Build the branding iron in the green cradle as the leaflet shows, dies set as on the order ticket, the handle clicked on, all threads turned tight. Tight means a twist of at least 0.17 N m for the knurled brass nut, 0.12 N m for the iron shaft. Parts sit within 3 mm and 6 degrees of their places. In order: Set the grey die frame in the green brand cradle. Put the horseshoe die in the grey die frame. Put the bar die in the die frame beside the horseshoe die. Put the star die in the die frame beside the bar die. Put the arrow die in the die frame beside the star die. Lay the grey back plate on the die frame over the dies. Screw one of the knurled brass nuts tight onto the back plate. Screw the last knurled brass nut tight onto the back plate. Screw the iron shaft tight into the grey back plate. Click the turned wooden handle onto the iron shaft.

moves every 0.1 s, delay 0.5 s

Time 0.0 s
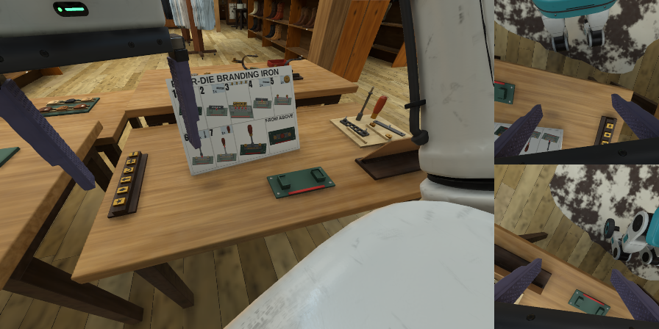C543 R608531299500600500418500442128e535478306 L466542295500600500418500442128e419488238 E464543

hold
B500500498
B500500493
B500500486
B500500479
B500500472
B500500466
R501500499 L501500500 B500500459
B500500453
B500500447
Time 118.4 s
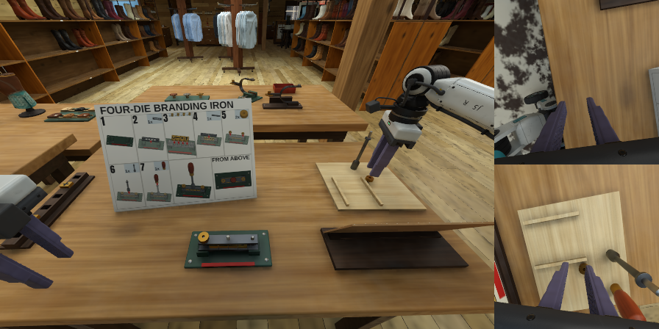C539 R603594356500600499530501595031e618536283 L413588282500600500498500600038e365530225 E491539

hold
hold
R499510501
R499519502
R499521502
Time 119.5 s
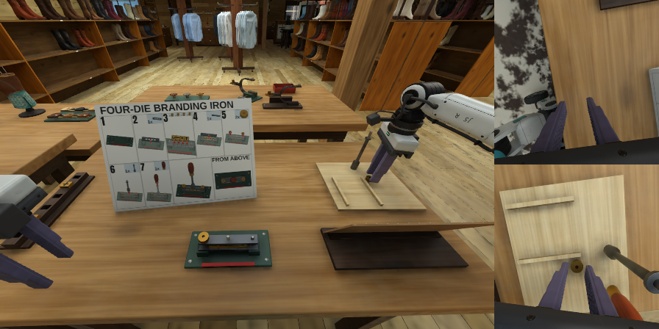C539 R606604358500600500527500596031e617539284 L413588282500600500498500600038e365530225 E491539

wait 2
R499489499
R495478497500499500500
R480471490500490500500e503488497
R464472481499479500500e505488494
R453476475499465500500
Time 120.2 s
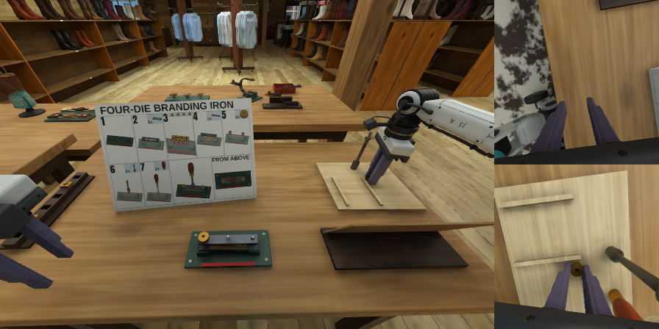C539 R606606358501600500527500596021e617540284 L413588282500600500498500600038e365530225 E491539

R448481472499454501500
R446485471499449501500
R445488471499447501500
R445490471499447501500
R444492472499447500500
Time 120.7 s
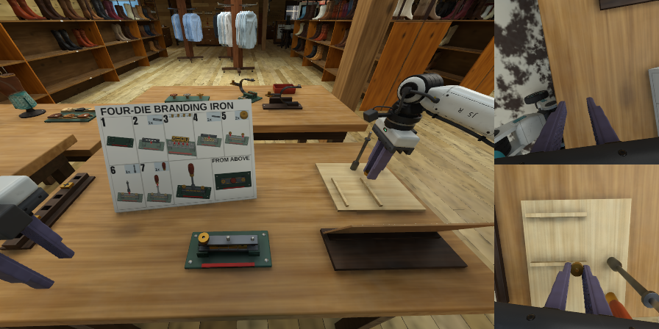C539 R598596354501600500511499599021e618537282 L413589282500600500498500600038e365531225 E491539

R444494471499447500500e485496515
R444495471500448501500e481493517
R445496471499448501500
R445498471499448501500
R445499471499448501500
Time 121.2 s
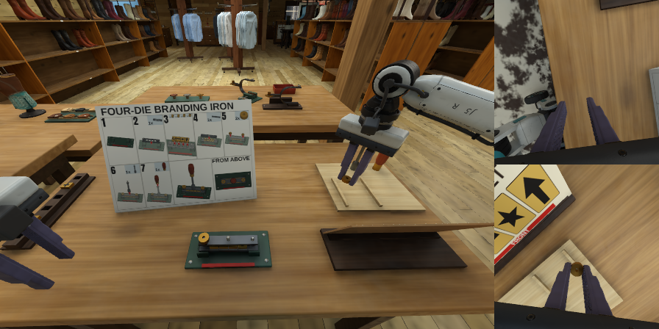C539 R569588339501600501427500569021e618535283 L413589282500600500498500600038e365531225 E491539

R445501471500448501500
R445503470500448501500
R446506471500450500500e457500520
R449509473500457500500e455500517
R454512476499467501500
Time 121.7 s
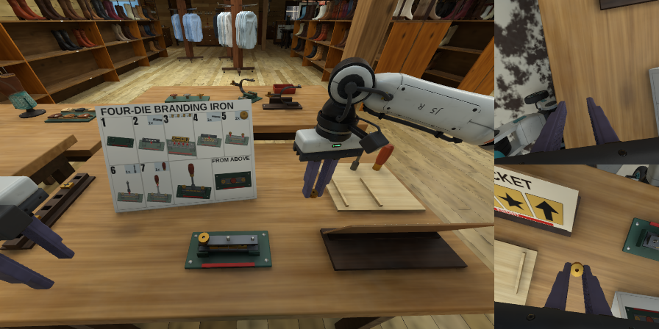C539 R539586323500600501403500477021e606533293 L413589282500600500498500600038e365531225 E491539

R467514482499481501500
R481513490500493501500
R492508496
R497503499
R500500500500500500500
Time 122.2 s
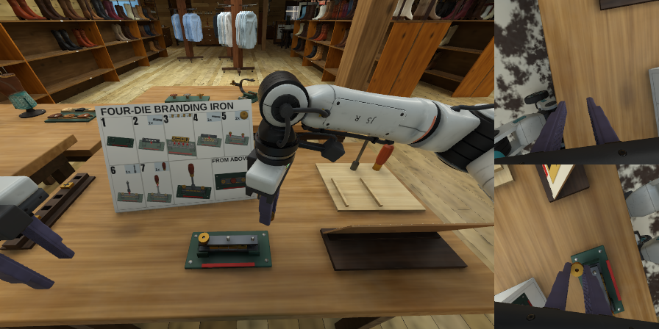C539 R512588309500600500454501411021e583533305 L413589282500600500498500600038e365531225 E491539

hold
R501500500
R505502500
R508504499
R508506498
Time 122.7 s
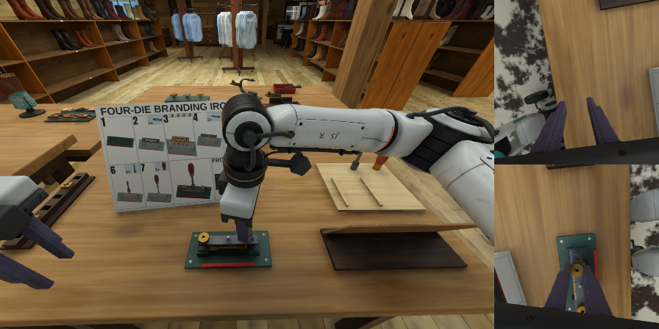C539 R499593303499600500477499403021e574536307 L413589282500600500498500600038e365531225 E491539

R506507498
R504507499500500499500
R501506499
R500504500
hold
hold
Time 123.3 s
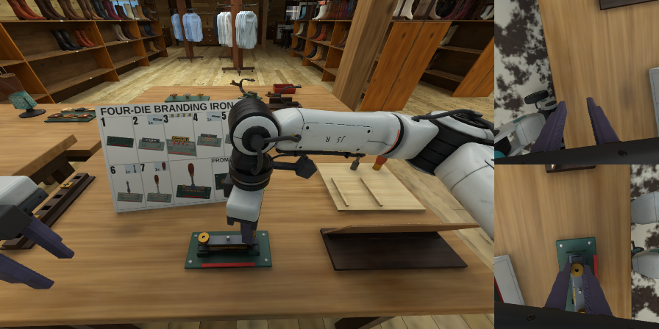C539 R502595302499600500478500403021e577537306 L413589282500600500498500600038e365531225 E491539

R501501501500525500500
R501501501500550500500
R501501502500559500500
R502501501500560500500
R502501501500560500500
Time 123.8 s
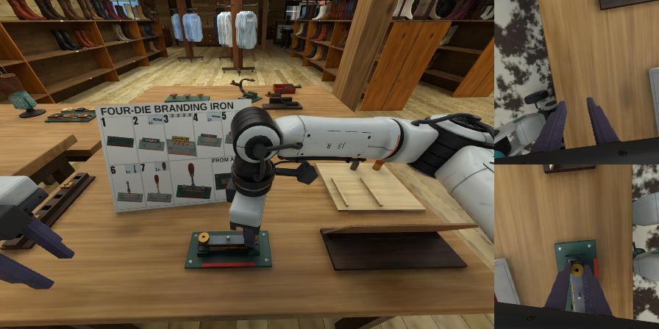C539 R503597302500600500477500403021e577538306 L413589282500600500498500600038e365531225 E491539

R502501500499560500500e502497500
R502501500499560500500
R502501499500560500500
R501501499500560500500
R501501499499560500500e502496499 Le500500499
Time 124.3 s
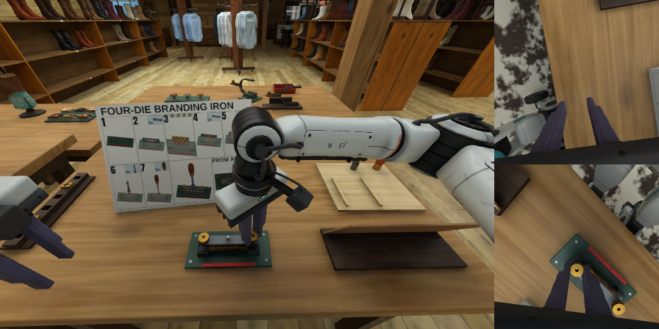C539 R503597302500600500414500449021e578538306 L413589282500600500498500600038e365531225 E491539

R501501498500560500500
R500501498500560500500
R500501498499560500500
R499501498500560500500
R499501498500560500500
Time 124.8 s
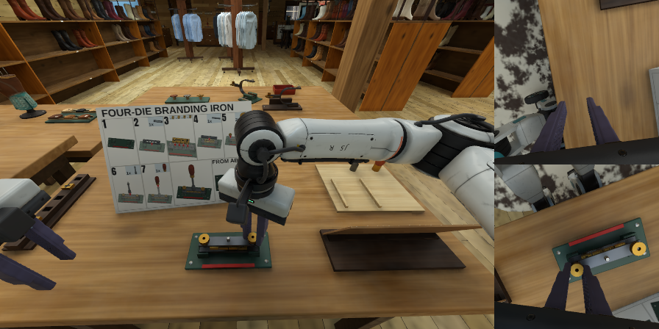C539 R504599302500600500417500555021e579538306 L413590282500600500498500600038e365531225 E491539

R499500499500560500500
R498500499500560500500
R498500499500560500500e500495500
R498500500500560500500
R498500500500560500500
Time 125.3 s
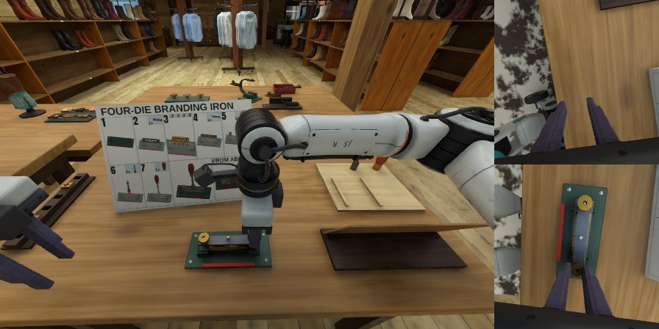C539 R505598302500600500503500600021e579535306 L413589282500600500498500600038e365530225 E491539

R498500501500561500500
R498500501500561500500
R498500501500560500500
R499500501500556500511
R499500501500535500500
